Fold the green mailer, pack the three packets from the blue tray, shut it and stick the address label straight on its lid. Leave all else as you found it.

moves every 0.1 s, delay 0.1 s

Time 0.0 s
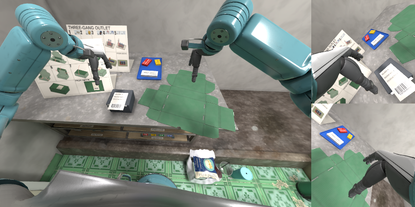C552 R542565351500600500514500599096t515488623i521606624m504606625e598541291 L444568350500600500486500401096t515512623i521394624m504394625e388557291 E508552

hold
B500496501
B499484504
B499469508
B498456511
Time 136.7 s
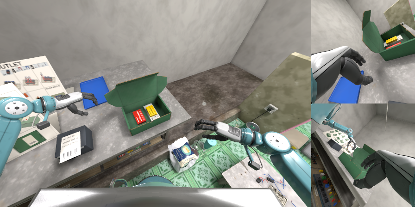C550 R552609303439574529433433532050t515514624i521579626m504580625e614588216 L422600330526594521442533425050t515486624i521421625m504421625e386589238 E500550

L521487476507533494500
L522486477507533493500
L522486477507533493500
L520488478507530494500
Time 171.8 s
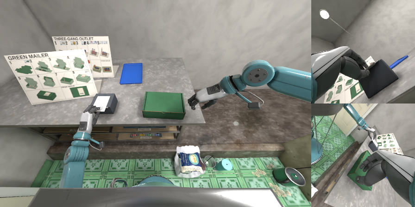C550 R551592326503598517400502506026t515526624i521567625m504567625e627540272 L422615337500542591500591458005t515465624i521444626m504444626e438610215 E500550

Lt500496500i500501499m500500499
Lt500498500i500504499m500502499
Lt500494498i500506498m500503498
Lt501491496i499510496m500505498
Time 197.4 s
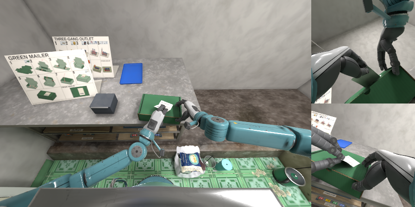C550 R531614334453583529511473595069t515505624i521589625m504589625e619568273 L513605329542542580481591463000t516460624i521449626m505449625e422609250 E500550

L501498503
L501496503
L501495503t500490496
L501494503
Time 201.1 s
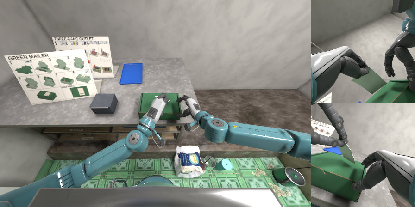C551 R533609338455578544510455589065t515503625i521584626m504584626e620569270 L514591335542542580481591463000t515460624i520449626m505449625e423607256 E500550

R507480518501479486500i500489500m500488500 L500501505500493500500
R503491520502473483500t500502500i500498500m500500499e506463512 L501502510501488500500
R501497519502471483500t500509500i500497499m500501499e499461519 L502503512502485500500
R500498518502471483500t500502500i500496500m500497500 L502502512502485500500
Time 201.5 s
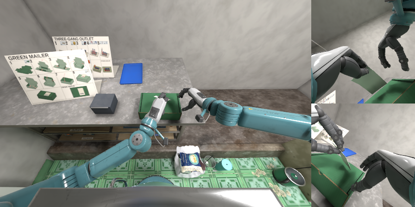C550 R536601344459585534477455586055t515501625i521571626m504571626e624556273 L514592337535542584484591462000t515460624i520449626m505449625e428608255 E500550

R499498518502473483500t500505500i500495500m500496501 L501502510502485499500
R499498517502474484500t500508499m500496500 L501502510501486499500
R500498516502477485500t500510500m500497500 L501502509501487500500
R502498515502480487500t500511500 L501501509501489500500
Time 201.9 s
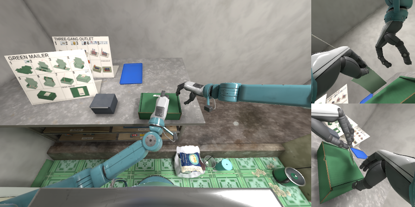C550 R536601351470593522435463567045t515508625i521568626m504570626e618535285 L513593342516539591493592462000t515460624i520449626m505449625e440610254 E500550

R501498513502482488500t500512500e459457523 L501501508501490500500
R500499513502480487500t500504499i500498499m500498499e463474519 L501501506501492500500
R499500515501476484500t500507499i500495499m500497499e465489519 L501501503
R500502517501473481500t500504500i501500500m500501500e464495518
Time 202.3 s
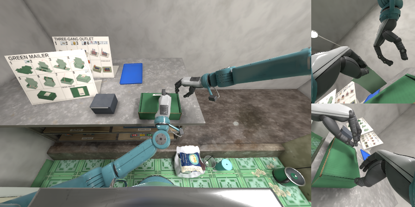C550 R536600357481596518413475543031t515521625i521567625m504567625e601516295 L513593345503537593499593463000t515460624i520449626m505449625e449609255 E500550

R499501517502471480500t500504500i500499500m500500501e463502519
R499501514502475483500t500500501i500503500m500502500e470508516
R500501508501486490500t500502500i500502500e483507509
R501501502500496497500e495503503 L500500500
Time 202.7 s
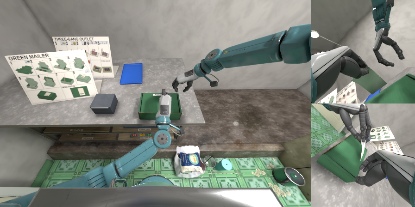C550 R537601363499599517400497509027t515525624i521565625m504567625e587517303 L513593346502537593499593463000t515460624i520449626m505449625e449609255 E500550

hold
hold
R499500500
L500501500
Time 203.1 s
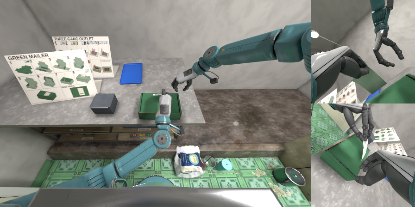C550 R537601364503598517400502502026t515526624i521567625m504568625e586517303 L513593345502537593499593463000t515460624i520449626m505449625e449609255 E500550

R493502503 L500510501
R485503507e492510506 L500520503
R486503506 L500525501500499500500
R494502503 L500524498
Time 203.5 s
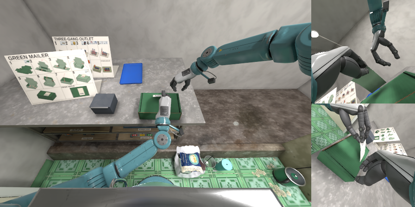C550 R534601366503598517400502502026t515526624i521567625m504568625e584519304 L513597346502537593499593463000t515460624i520449626m505449625e449609255 E500550

L501520494e498498498
L500518493
L499516493t501491497m499503499
L500515494
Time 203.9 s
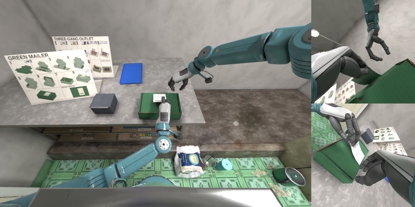C550 R533601366503598517400502502026t515526624i521567625m504568625e583520305 L513606344502537593499593463000t515460624i520449626m505449625e448610255 E500550

L500509496
L500503498
hold
hold
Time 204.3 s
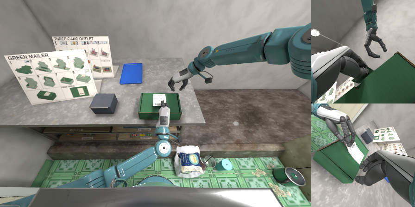C550 R533602366503598517400502502026t515526624i521567625m504568625e583520305 L513610342501537593499593463000t515460624i520450625m503449625e448610253 E500550

hold
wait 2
R501500500 L500499499
hold
hold
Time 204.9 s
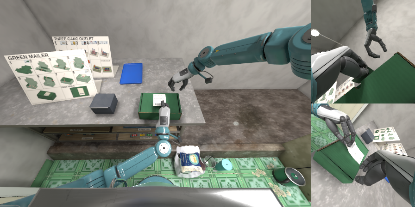C551 R533602366503598517400502502026t515526624i521567625m504568625e583520305 L513610342501537593499593463000t515460624i520450625m503449625e448610253 E500550

hold
R483503498e494505503
R466506497e487510506
R458507497e481512508 L500500500
